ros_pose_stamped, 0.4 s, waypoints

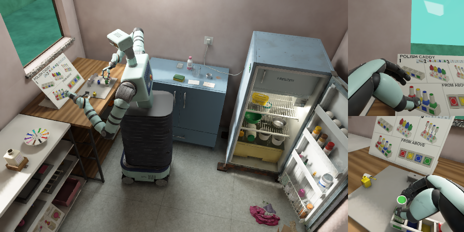R 378 -322 849, -5 61 -79, 100 -4 -9, 12, tips 12 26 104, 20 50 106, 5 51 105. L 545 26 934, 39 -81 -45, -85 -13 -50, 37, tips 13 -14 104, 18 -64 106, 4 -64 105. Base. Camera -283 1532 2125, 2 -74 -67, -100 -5 3
right_pose: {position: {x: 0.3784, y: -0.3224, z: 0.8486}, orientation: {x: -0.690, y: -0.646, z: -0.204, w: 0.254}}
right_gripper: {position: 0.0122}
right_thumb: {thumb_x: 0.0119, thumb_y: 0.0260, thumb_z: 0.1043}
right_index: {index_x: 0.0199, index_y: 0.0503, index_z: 0.1056}
right_middle: {middle_x: 0.0054, middle_y: 0.0514, middle_z: 0.1050}
left_pose: {position: {x: 0.5448, y: 0.0263, z: 0.9339}, orientation: {x: 0.555, y: -0.645, z: 0.507, w: 0.135}}
left_gripper: {position: 0.0374}
left_thumb: {thumb_x: 0.0127, thumb_y: -0.0142, thumb_z: 0.1043}
left_index: {index_x: 0.0179, index_y: -0.0641, index_z: 0.1055}
left_middle: {middle_x: 0.0035, middle_y: -0.0644, middle_z: 0.1051}
base: {forward: 0.0000, left: 0.0000, turn_left: 0.000}

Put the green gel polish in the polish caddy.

right_pose: {position: {x: 0.3769, y: -0.3244, z: 0.8440}, orientation: {x: -0.691, y: -0.650, z: -0.190, w: 0.252}}
right_gripper: {position: 0.0000}
right_thumb: {thumb_x: 0.0132, thumb_y: 0.0359, thumb_z: 0.1016}
right_index: {index_x: 0.0189, index_y: 0.0448, index_z: 0.1036}
right_middle: {middle_x: 0.0054, middle_y: 0.0468, middle_z: 0.1033}
left_pose: {position: {x: 0.5448, y: 0.0269, z: 0.9298}, orientation: {x: 0.556, y: -0.645, z: 0.507, w: 0.137}}
left_gripper: {position: 0.0376}
left_thumb: {thumb_x: 0.0124, thumb_y: -0.0144, thumb_z: 0.1042}
left_index: {index_x: 0.0179, index_y: -0.0636, index_z: 0.1052}
left_middle: {middle_x: 0.0035, middle_y: -0.0640, middle_z: 0.1051}
